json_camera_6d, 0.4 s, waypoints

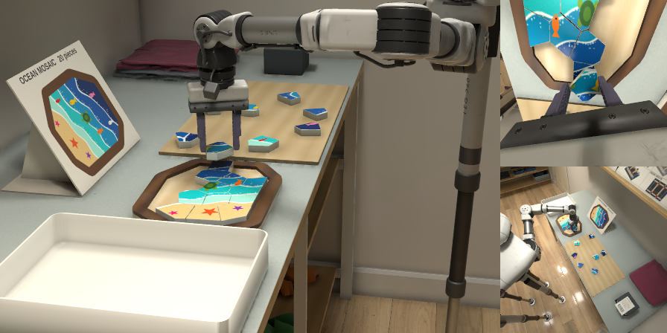R -59 -44 1612, 2 93 37, -99 7 -12, 53. Base. Camera 626, -2 -93 -37
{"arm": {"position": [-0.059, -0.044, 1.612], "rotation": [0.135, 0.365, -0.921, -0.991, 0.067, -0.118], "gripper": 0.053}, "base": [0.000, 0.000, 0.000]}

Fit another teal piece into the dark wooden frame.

{"arm": {"position": [-0.099, -0.006, 1.534], "rotation": [0.395, 0.335, -0.856, -0.919, 0.160, -0.361], "gripper": 0.047}, "base": [0.000, 0.000, 0.000]}
